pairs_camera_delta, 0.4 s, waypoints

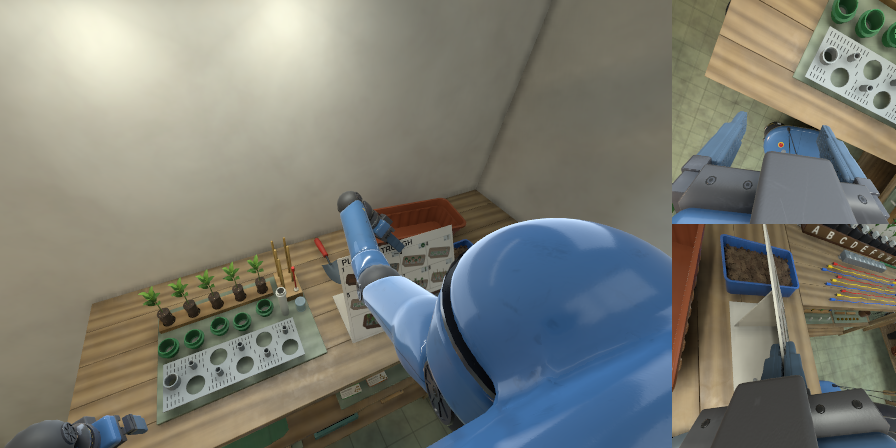R 201 72 941, 72 59 36, 32 18 -93, 7. L -443 439 577, -16 57 81, 78 -42 46, 94. Base. Camera 947, 0 -73 -68

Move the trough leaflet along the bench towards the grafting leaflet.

R: position x=+14 y=-84 z=-47 rotation rx=+0.3 ry=-2.7 rz=-2.9 grip=-7 | L: position x=+0 y=+0 z=+0 | base forward=+0 left=+0 turn_left=+0.0
